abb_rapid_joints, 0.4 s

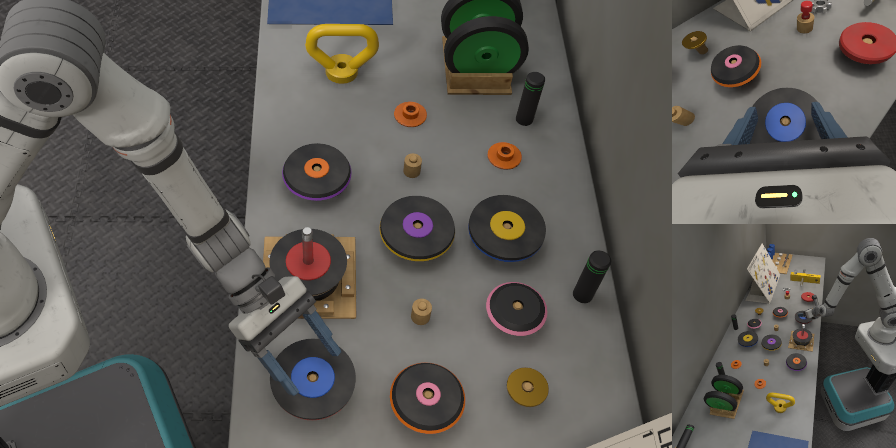R joints 24 28 137 -123 42 -15, 446 -306 933, 27 -73 -62, -94 -34 0, 73. Torso joints 516. Camera 256 -772 2041, 24 50 -83, 90 -43 0
MoveAbsJ [23.5,28.4,136.8,-122.9,42.4,-15.5], vmax, fine, tool0;
g_MoveTo 73.4;
Set_torso [516.0];

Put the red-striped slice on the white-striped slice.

MoveAbsJ [23.5,29.5,136.8,-123.5,42.9,-14.5], vmax, fine, tool0;
